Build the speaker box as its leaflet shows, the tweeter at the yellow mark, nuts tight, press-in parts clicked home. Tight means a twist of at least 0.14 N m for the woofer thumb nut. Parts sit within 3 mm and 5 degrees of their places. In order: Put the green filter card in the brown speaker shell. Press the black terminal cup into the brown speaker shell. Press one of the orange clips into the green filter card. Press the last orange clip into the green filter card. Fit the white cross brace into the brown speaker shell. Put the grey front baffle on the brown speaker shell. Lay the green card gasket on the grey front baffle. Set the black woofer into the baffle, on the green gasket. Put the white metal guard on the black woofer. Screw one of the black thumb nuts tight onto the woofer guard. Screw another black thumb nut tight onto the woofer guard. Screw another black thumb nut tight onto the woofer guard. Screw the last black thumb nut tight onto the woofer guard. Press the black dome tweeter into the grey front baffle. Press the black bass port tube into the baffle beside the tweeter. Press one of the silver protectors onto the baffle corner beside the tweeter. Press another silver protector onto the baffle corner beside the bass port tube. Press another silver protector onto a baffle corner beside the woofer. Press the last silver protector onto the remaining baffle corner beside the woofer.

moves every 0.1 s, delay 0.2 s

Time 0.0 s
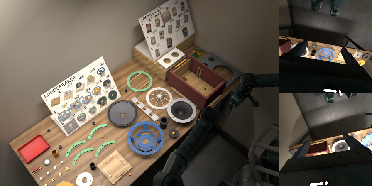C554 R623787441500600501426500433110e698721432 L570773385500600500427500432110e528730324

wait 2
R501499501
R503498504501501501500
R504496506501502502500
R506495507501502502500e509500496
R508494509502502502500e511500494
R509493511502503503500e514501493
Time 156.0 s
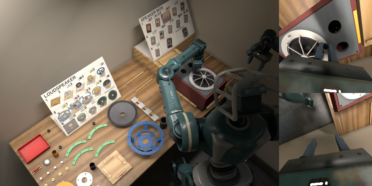C554 R662779504500600500444500583062e719747463 L586819528501600500504500600017e535763472

L500500500502558501500
L500500500502558501500
L500500500501557500500
L499500500501556500500e499500500
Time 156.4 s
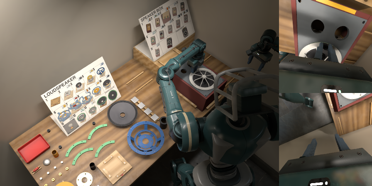C554 R662779504500600500445500583062e719747462 L586819528501600500577499564018e535763472

L500500500502556500500
L500500500501545500500
L499500500500523500500
hold
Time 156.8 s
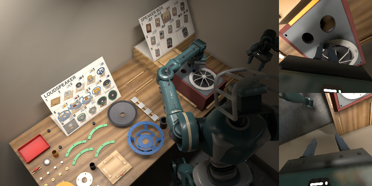C554 R662779504500600500445500583062e719748462 L586819528501600501599499487017e534764472

hold
L499500500500500500510
L499500500500500500509
hold
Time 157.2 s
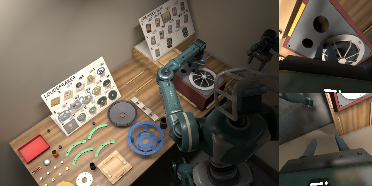C554 R662779504500600500445500583062e719748462 L586819528502600500595499467019e534765472

hold
L500497500
L499485499
L496471496500499500500
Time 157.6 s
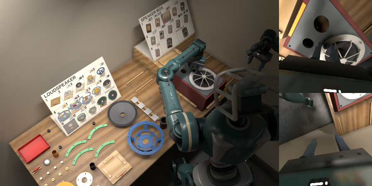C554 R662779504500600500444500583062e719748462 L585819528502600500594499467026e534764472

L486462489500495500500e484478493
L475461481500491500500
L465468474500487500500
L460477470499485501500
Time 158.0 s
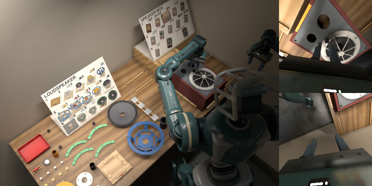C554 R662779504500600500445500583062e719748462 L583808526502600501595499470026e531759470

L457482469499484501500
L457483468499484500500e457493473
L456484467499484500500e458493469
L456484467499484500500e461495467
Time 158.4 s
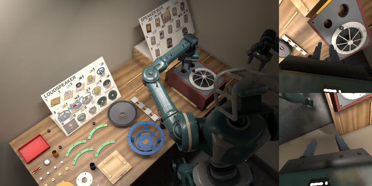C554 R662779504500600500444500583062e719748462 L567797514501600501600499491026e513754462

L456484468499484501500e465496466
L456484468499484501500e468498465
L456485468499484500500e470500463
L458485469499484500500
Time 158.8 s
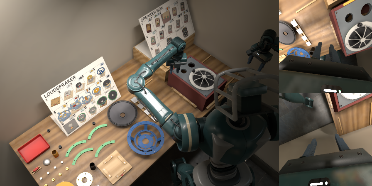C554 R662779504500600500445500583062e719748462 L548790500501600501599499515026e496751447

L465487474499487500500
L474491481499491500500
L486495490499495501500
hold
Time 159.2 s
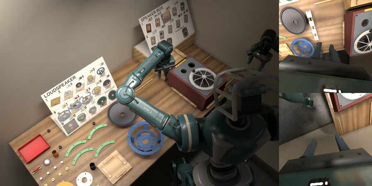C554 R662779504500600500445500583062e719747462 L531783487500600501593499536026e485752432

L500500500
hold
hold
hold
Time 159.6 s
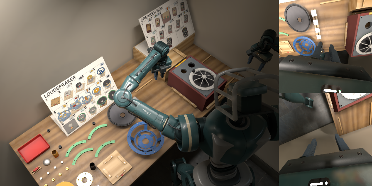C554 R662779504500600500445500583062e719747462 L528782484500600500592500540026e483753429

B500501503
B500505512
B499512525
B497518538
B495524550
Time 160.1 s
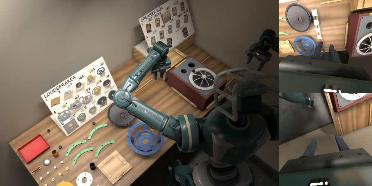C554 R659780505500600500443500582062e714747466 L525782482499600500591501542026e480753424

B494528559
B494531566
B494533571
B493534575
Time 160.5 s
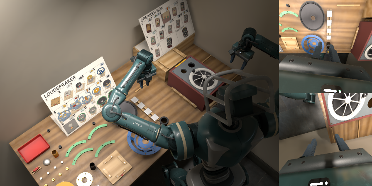C554 R630779507500600500430500572062e689747478 L501782463499600500583500556026e466753397

B493534576
B493534573
B493532569
B494529563
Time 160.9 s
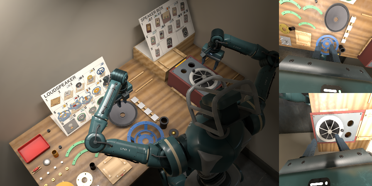C554 R594779504500600500418500557062e662747487 L477782436500600500570500571026e456753369

B495524554
B497520544
B498515532
B499509519
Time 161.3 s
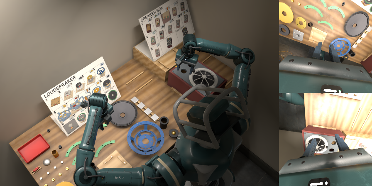C554 R558779493501600500408500538062e627747490 L458782402500600500554500584026e451753329

B500504508
B502504509
B504509520
B507515535
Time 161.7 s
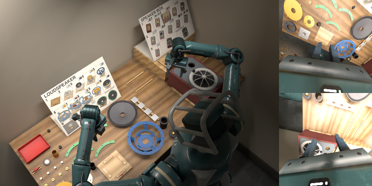C554 R550779490500600500406500534062e619747490 L454782393500600500550500587026e451753322

B510521547
B512527557
B513530565
B514533572
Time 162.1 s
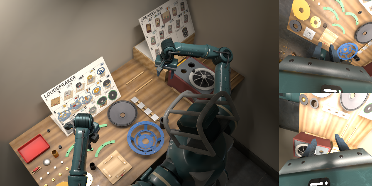C554 R533779485500600500403500525062e603747492 L446782380499600500541501591026e450753310

B515534575
B515535575
B514534574
B514532571
